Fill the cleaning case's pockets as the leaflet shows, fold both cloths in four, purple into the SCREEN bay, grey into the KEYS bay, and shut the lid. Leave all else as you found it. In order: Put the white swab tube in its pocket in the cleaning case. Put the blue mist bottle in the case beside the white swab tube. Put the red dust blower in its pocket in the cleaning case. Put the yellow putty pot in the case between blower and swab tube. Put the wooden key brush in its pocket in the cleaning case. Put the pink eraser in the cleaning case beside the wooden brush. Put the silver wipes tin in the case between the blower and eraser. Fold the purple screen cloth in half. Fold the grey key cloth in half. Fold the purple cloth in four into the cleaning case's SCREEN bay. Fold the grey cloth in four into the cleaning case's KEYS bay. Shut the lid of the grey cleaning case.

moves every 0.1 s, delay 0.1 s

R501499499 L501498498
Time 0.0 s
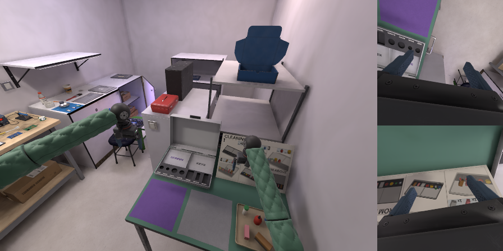C534 R585685404500600500401500516110e595674285 L422641408500600500401500517110e338601315 E510534

B500501499
B500505498
B499510497
B499514494
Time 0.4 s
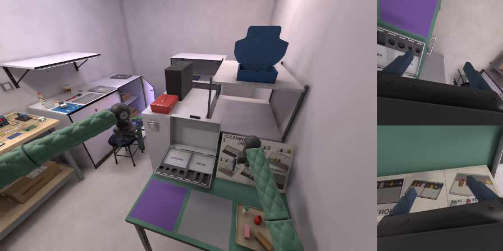C534 R584685404500600500401500516110e594673286 L422641408500600500401500517110e337601314 E510534

B499519492
B498523491
B498527489
R501498498 B498531488
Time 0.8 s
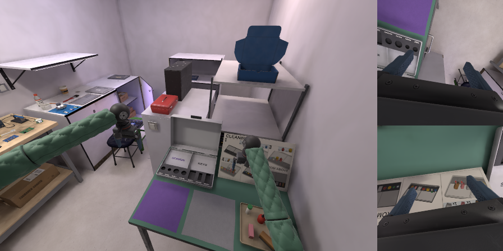C534 R584685404500600500401500516110e595673286 L421641408500600500401500517110e338601313 E510534

L502498499 B497535486
B497538485
B497542484
B497544483
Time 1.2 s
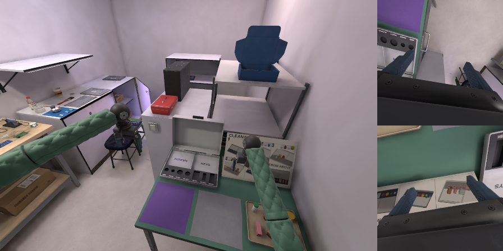C534 R584685404500600500401500516110e596674286 L421641408500600500401500517110e338601313 E510534

B497547481
B497549480
B497550480
B497552480
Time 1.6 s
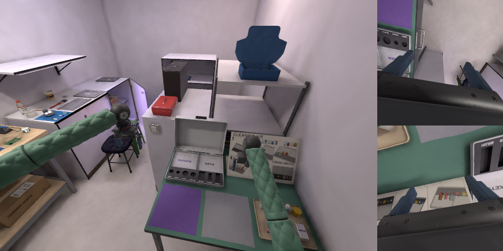C534 R584685404500600500401500516110e597673286 L422641408500600500401500517110e339601313 E510534

B497552479
B496553479
B496553479
B497551480
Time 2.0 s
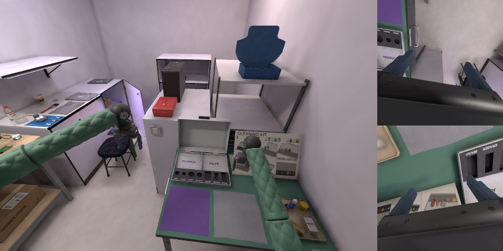C534 R584685404500600500401500516110e595673285 L422641408500600500401500517110e337601315 E510534

B497551479
B497549480
B497547482
B497545483
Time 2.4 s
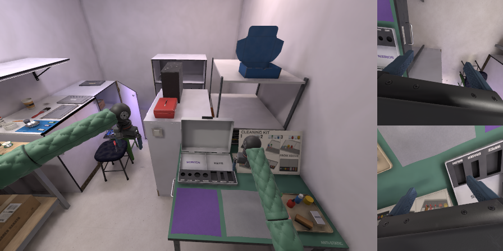C534 R585685404500600500401500516110e597673286 L422641408500600500401500517110e340602313 E510534

B497543483
B497539484
B498536485
B498532487
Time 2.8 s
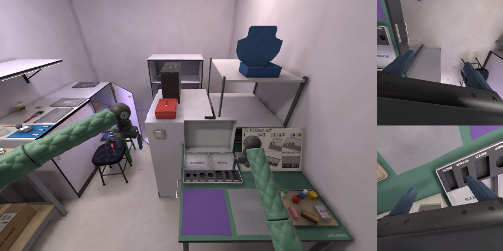C534 R585685404500600500401500516110e597673286 L422641408500600500401500517110e340601314 E510534

B498529489
B498524491
B499520492
B499515494
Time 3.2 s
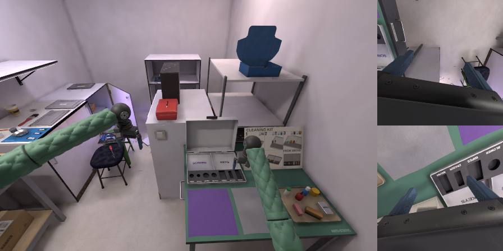C534 R585685404500600500401500516110e597673285 L423641408500600500401500517110e339602314 E510534

B499511495
B499506497
hold
hold
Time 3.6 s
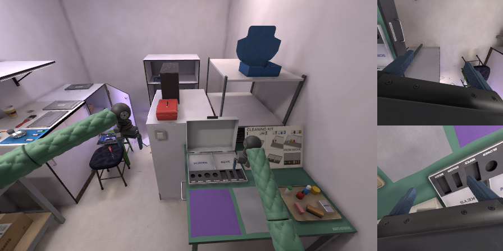C534 R585685404500600500401500516110e596674285 L423641408500600500401500517110e339602315 E510534

hold
hold
hold
E499500
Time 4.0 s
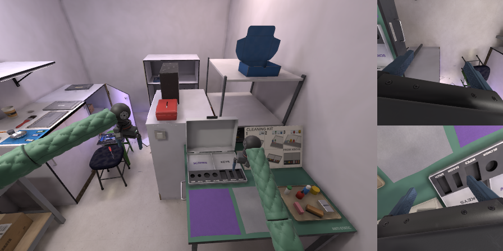C534 R585685404500600500401500516110e595674285 L422641408500600500401500517110e337601315 E510534

E484503
E458507
E434512
E425513
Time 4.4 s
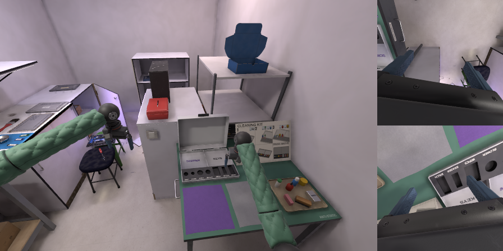C535 R567685412500600500400500507110e589673294 L405641399500600500400500507110e330601298 E504535

E441510
hold
hold
hold
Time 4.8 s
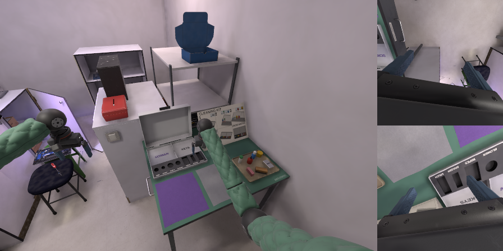C537 R523684422500600500401500483110e572672313 L368640372500600500401500483110e319600256 E491537

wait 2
L502498499
hold
R502499499
R503499500500501500500
R506500501501503500500e504496507
